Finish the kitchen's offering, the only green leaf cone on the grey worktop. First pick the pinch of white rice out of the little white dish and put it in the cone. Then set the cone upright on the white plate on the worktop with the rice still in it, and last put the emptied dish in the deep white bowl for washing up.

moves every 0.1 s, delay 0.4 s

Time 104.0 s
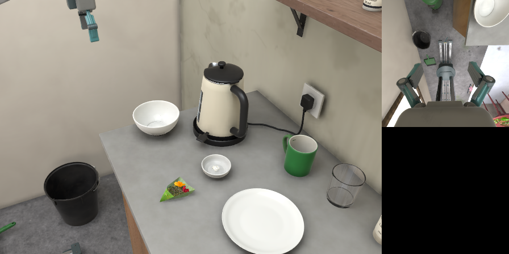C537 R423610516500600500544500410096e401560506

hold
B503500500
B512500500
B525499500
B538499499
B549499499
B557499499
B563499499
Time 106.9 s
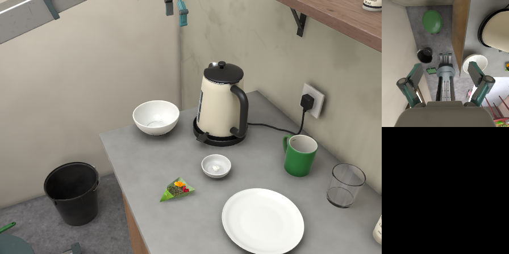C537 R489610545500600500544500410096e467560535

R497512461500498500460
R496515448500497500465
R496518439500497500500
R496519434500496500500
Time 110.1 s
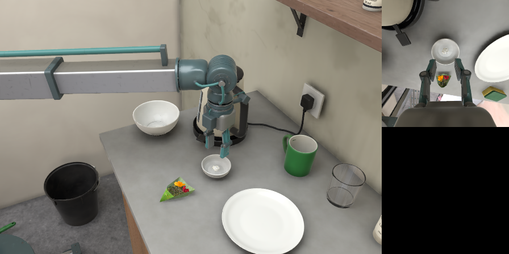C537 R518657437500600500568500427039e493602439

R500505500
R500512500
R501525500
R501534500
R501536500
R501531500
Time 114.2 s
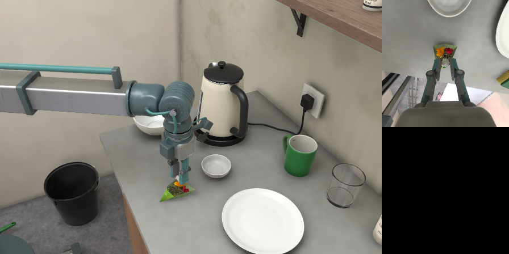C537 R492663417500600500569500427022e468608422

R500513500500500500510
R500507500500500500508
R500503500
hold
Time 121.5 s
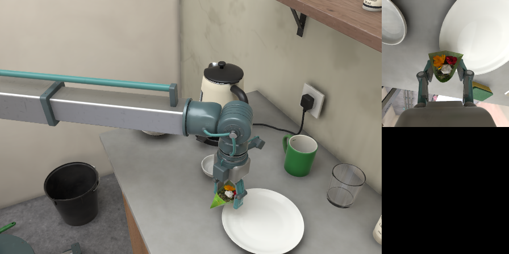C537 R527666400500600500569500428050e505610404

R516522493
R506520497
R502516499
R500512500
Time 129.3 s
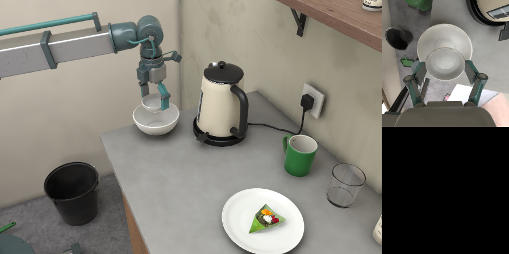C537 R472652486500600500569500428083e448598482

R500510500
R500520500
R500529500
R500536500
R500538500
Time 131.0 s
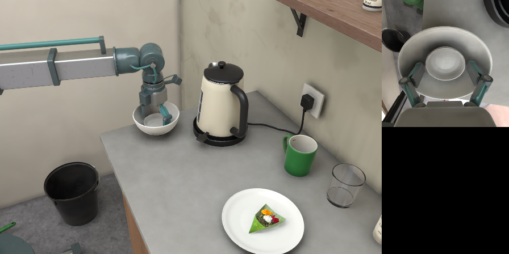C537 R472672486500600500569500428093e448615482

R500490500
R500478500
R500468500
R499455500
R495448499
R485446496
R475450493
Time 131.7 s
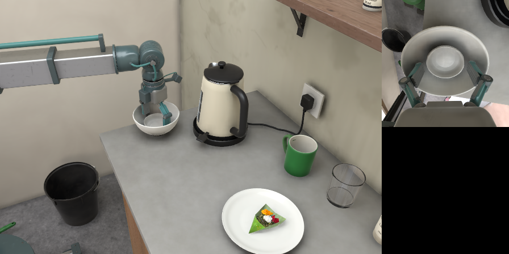C537 R472668486500600500569500428093e447610482

R468460491
R467471492
R473482493
R482489495
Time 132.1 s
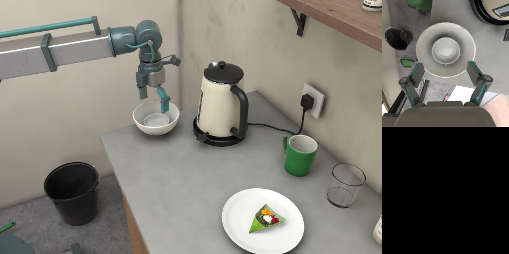C537 R470650486500600500569500428093e444595481

R491494497
hold
hold
hold
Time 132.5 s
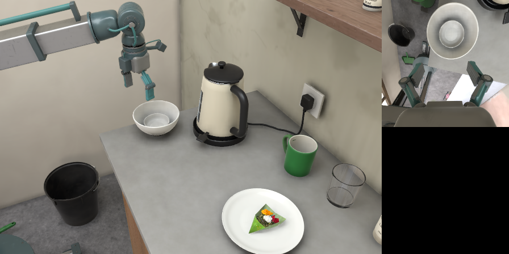C537 R459640483500600500569500428093e434588479

hold
hold
hold
hold
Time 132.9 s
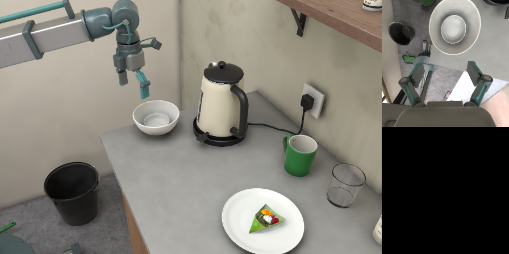C537 R458639483500600500569500428093e434588479

hold
hold
hold
hold
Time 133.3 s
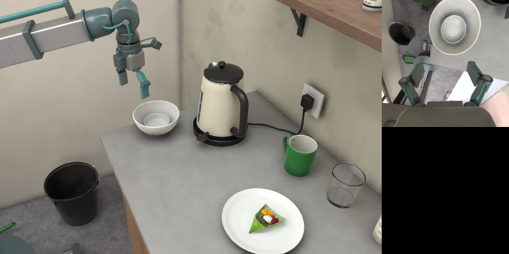C537 R458639483500600500569500428093e434588479

hold
hold
hold
hold
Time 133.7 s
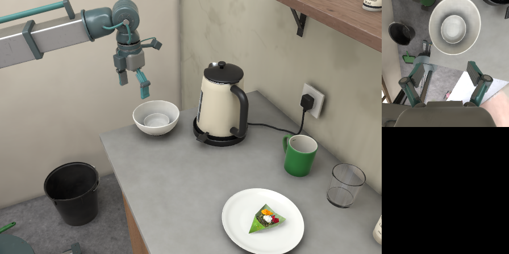C537 R458639483500600500569500428093e434588479

done
